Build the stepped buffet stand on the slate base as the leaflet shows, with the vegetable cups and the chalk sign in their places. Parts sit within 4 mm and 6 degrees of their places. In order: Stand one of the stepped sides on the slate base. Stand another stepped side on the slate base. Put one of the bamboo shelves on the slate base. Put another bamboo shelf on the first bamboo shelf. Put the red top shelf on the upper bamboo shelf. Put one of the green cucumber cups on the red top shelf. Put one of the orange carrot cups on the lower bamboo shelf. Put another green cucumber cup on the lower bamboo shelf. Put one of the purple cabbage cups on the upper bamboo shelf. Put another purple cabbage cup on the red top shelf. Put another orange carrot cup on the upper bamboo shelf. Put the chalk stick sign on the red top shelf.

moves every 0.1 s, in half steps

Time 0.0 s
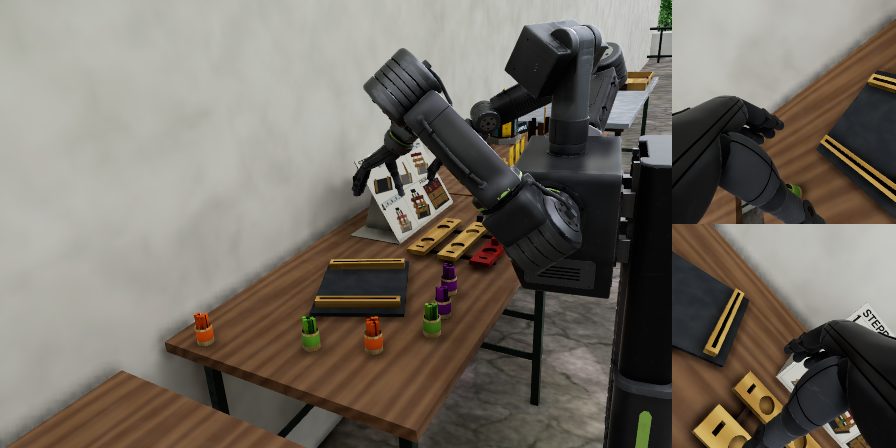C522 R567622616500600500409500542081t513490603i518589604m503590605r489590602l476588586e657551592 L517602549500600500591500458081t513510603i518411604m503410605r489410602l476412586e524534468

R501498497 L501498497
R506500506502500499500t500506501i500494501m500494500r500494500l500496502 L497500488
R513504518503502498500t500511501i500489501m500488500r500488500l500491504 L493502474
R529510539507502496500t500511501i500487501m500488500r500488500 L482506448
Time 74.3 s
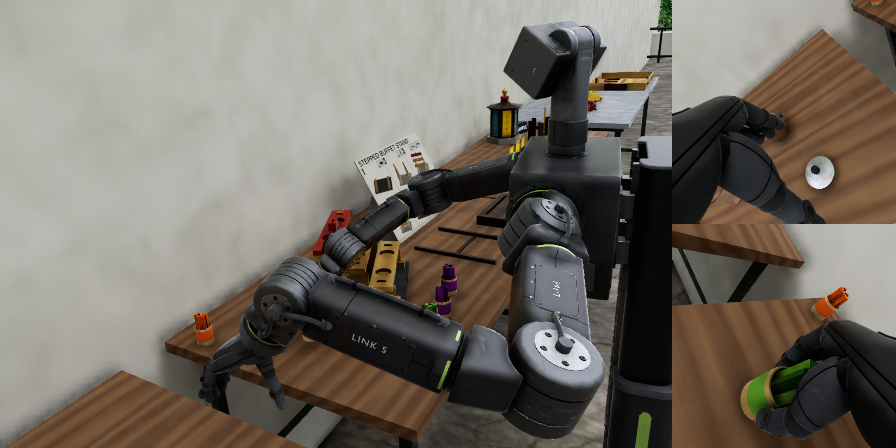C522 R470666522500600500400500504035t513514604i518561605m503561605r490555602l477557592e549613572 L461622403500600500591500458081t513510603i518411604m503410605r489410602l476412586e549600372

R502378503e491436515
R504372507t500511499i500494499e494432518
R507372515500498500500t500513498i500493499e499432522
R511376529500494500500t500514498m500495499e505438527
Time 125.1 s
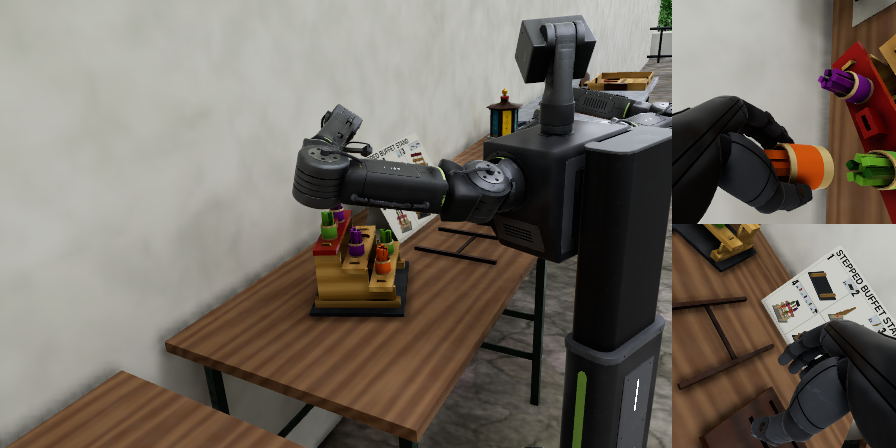C522 R633622662500600500401500515054t513506604i518573605m503573605r490573602l476575592e708592609 L482605583462592493520501402034t513486605i518439606m503440605r490445602l477444592e487573488

L616454567499536498500
L618456566499536498500
L618456566500536500500e512454577
L611474565502534499500e516458575
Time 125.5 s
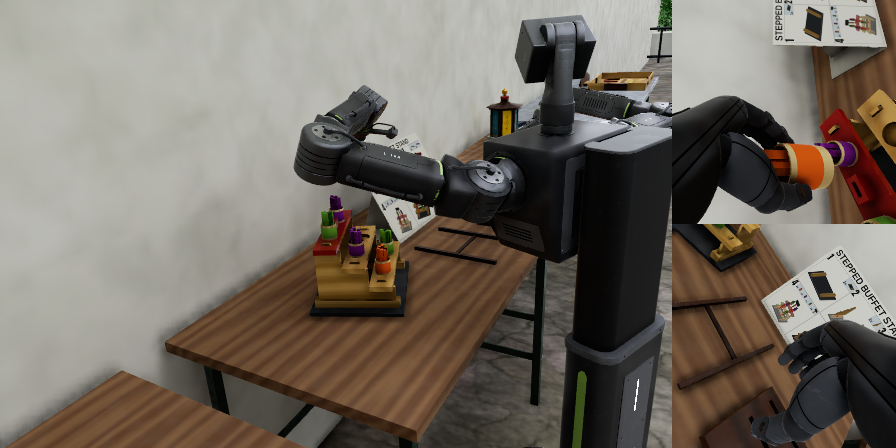C522 R633622662500600500401500515054t513506604i518573605m503573605r490573602l476575592e708592609 L502597594461592500499500400034t513486605i518439606m503440605r490445602l477444592e488565501

L597504562502532499500
L571544550502526499500
L534580533501518497500
L503602517
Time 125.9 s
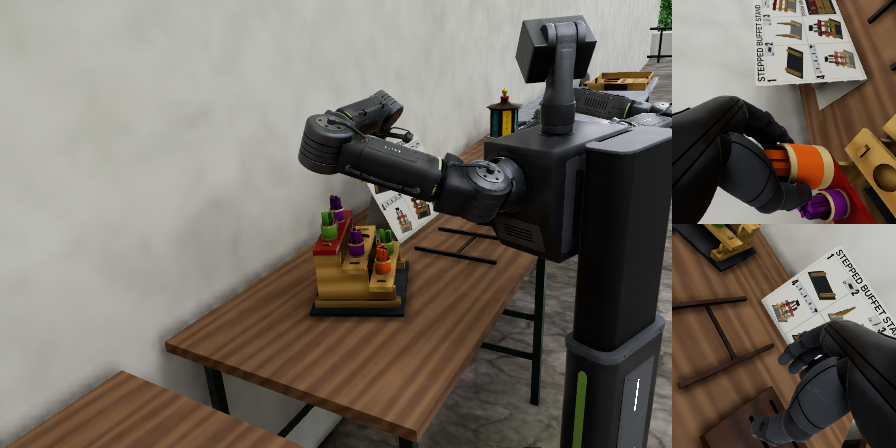C522 R634622662500600500401500515054t513506604i518573605m503573605r490573602l476575592e708592609 L513605603461592506485500401034t513486605i518439606m503440605r490445602l477444592e490564511

L484612505
L479614501e485548502
L478612499
L481608500
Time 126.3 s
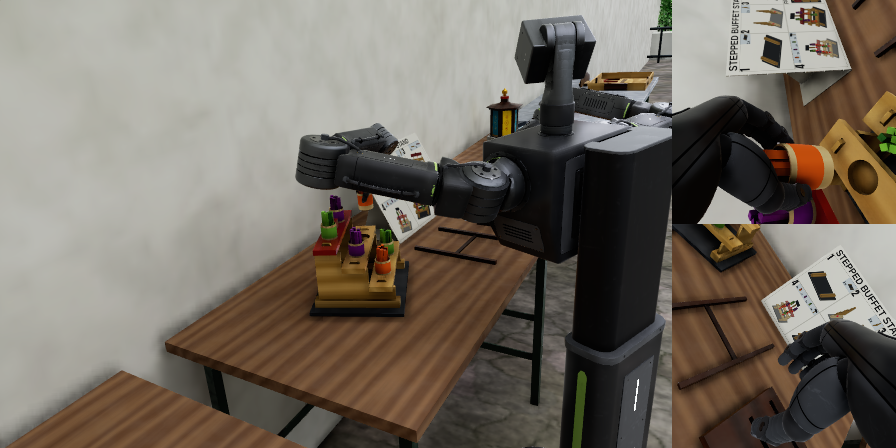C522 R633622662500600500401500515054t513506604i518573605m503573605r490573602l476575592e708592609 L509624604462592506485500401034t513486605i518439606m503440605r490445602l477444592e487572512

L481602500
L483588499
L487564498
L491540496
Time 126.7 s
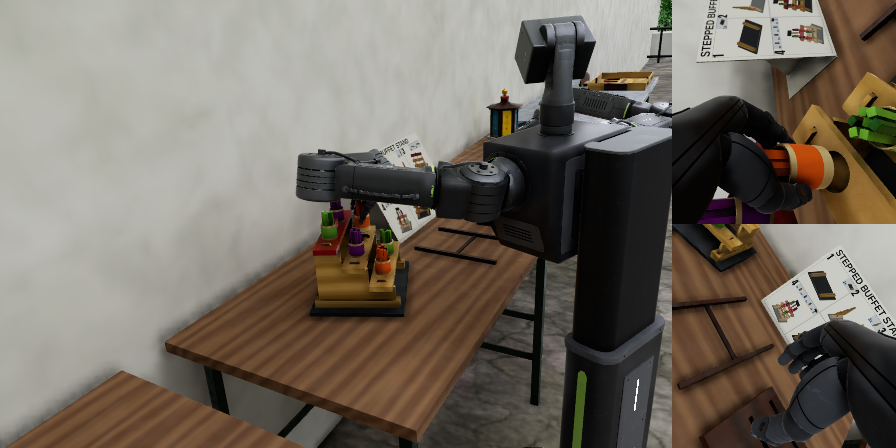C522 R633622662500600500401500515054t513506604i518573605m503573605r490573602l476575592e708592609 L507639604462592506485500401034t513486605i518439606m503440605r490445602l477444592e486580513

hold
hold
hold
hold
L500506496500500504500
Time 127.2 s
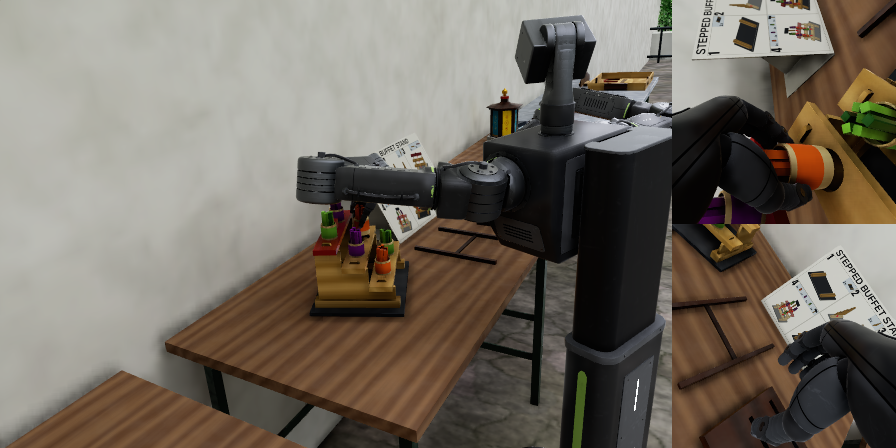C522 R633622662500600500401500515054t513506604i518573605m503573605r490573602l476575592e708592609 L506640604462592506485500401034t513486605i518439606m503440605r490445602l477444592e486582513

L500514496503500508500
L500520496
L500520496t502485497i498509498m501506498
L500518496e500502504
